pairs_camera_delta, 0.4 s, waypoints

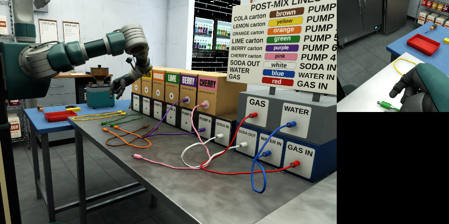R -280 -81 1262, -28 93 -24, -87 -14 48, 14, tips 15 27 124, 15 68 126, 7 43 74, -10 40 66, -22 39 60. Base. Camera 1195, 3 -97 -23

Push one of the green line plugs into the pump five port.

position x=+4 y=+94 z=+36 rotation rx=+0.3 ry=-0.4 rz=-0.5 grip=-1 thumb thumb_x=+0 thumb_y=+0 thumb_z=+0 index index_x=+0 index_y=+0 index_z=+0 middle middle_x=+0 middle_y=+0 middle_z=+0 ring ring_x=+0 ring_y=+0 ring_z=+0 little little_x=+0 little_y=+0 little_z=+0
